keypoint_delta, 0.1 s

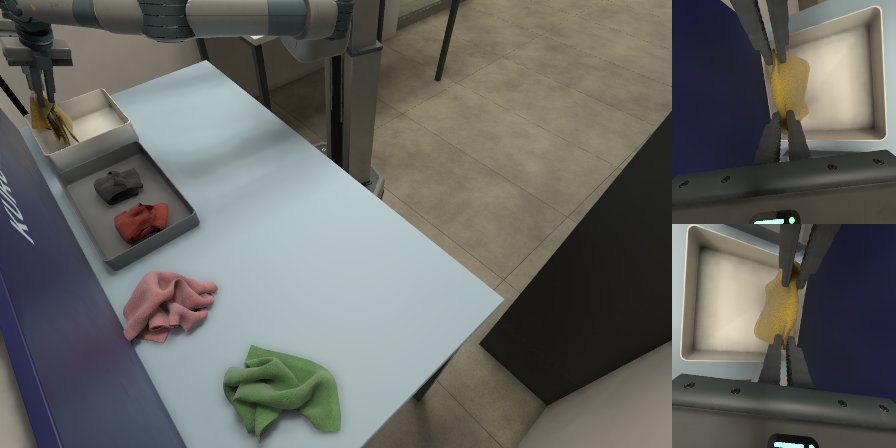R -845 589 960, -11 92 -38, -71 -34 -61, 9. L -779 588 883, -39 92 -6, 71 34 61, 11. Base. Camera 765, 0 79 62, 100 0 0

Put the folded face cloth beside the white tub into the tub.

R500503500495497495502500501 L500503500494497495501500502 B500500500
